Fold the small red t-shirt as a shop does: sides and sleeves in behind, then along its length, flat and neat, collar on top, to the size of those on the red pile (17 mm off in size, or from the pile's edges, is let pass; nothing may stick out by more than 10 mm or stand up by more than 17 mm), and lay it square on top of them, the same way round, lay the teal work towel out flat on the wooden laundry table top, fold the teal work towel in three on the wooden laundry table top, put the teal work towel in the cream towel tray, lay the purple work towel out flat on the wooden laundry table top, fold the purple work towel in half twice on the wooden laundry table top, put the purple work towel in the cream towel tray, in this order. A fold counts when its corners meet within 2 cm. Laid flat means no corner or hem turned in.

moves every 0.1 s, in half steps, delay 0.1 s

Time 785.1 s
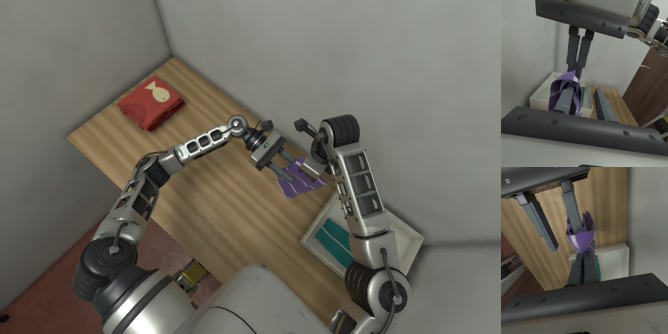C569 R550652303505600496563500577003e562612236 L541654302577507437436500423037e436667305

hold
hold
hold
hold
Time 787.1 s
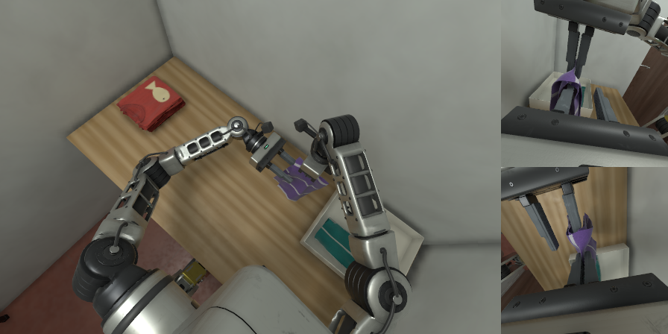C569 R550653303505600496563500577003e562612236 L542656301577507437436500423037e436668304

hold
hold
hold
hold
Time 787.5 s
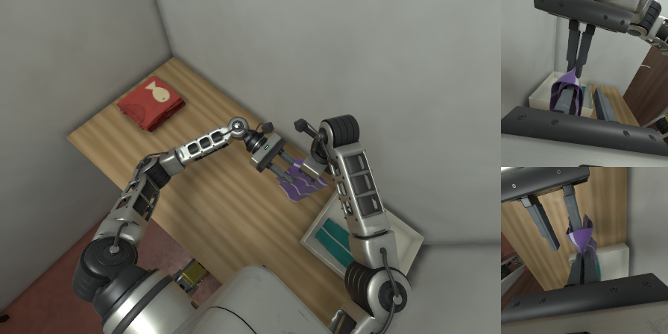C569 R550653303505600496563500577003e562612236 L542656301577507437436500423037e437668304

hold
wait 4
L502500501500500500497
L503500504
L504500505500500500497
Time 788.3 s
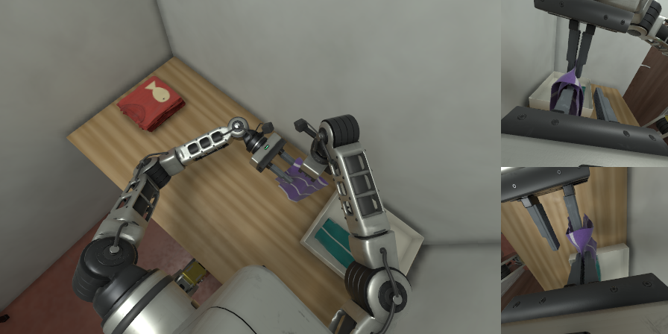C569 R550652303505600496563500577003e562612236 L542656301577506437436500423034e437668304

L504500505
L504500505500500500497
L503500504
L503500504500500500497
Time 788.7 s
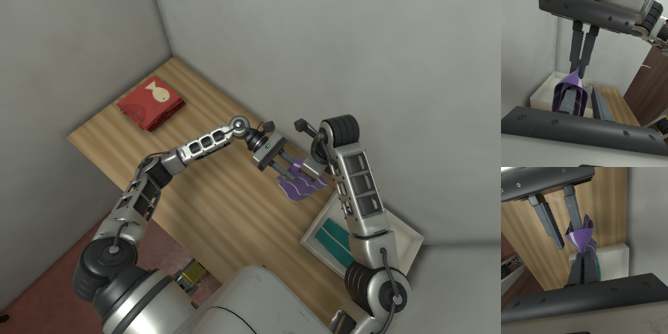C569 R550652303505600496563500577003e562612236 L543656302577506437436500423028e438667304

L503500506
L503500506500500500497
L504500505
L505500503500500500497
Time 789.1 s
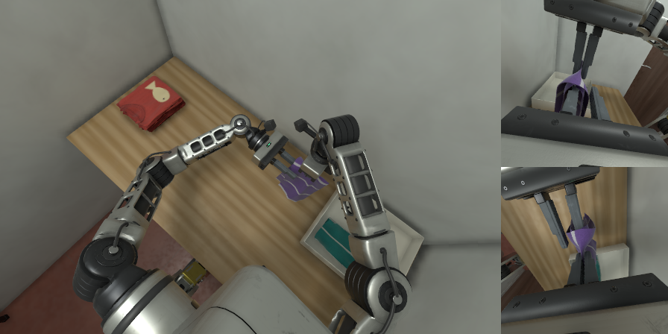C569 R550652303505600496563500577003e562612236 L543656303577506437436500423021e439667304

L504500505
L503500504500500500497
L501500503
L502500501500500500497
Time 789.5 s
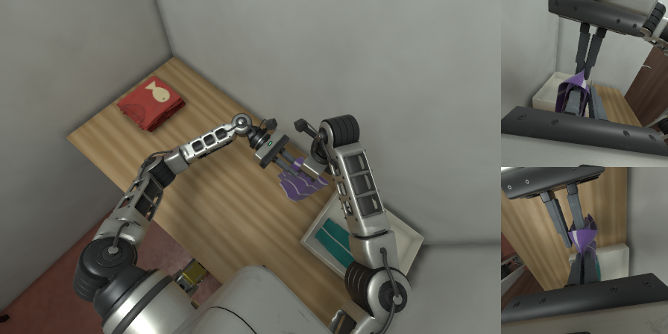C569 R550652303505600496563500577003e562612236 L544656304577506436436500423015e440667305

hold
L500500500500500500497
hold
L498500499500500500497
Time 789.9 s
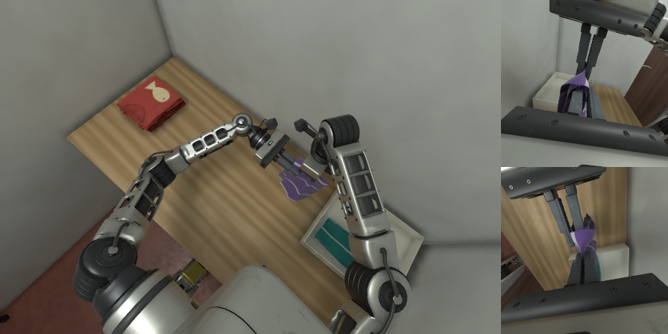C569 R550652303505600496563500577003e562612236 L545656304577506436436500423009e440667305

hold
hold
hold
L499500497500500500497
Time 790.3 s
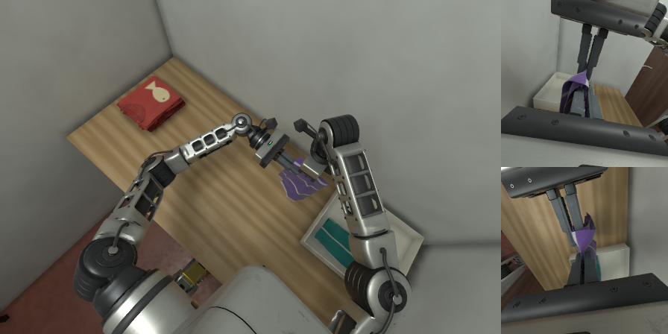C569 R550652302505600495563501577004e562612236 L544656305577506437437500423005e440667305

hold
hold
hold
hold
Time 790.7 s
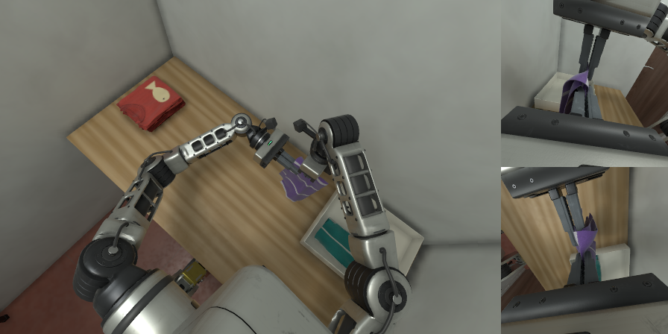C569 R550652302505600495563501578004e562612236 L545656305578506438438500422003e440667305

L498500495500504500507
hold
hold
hold
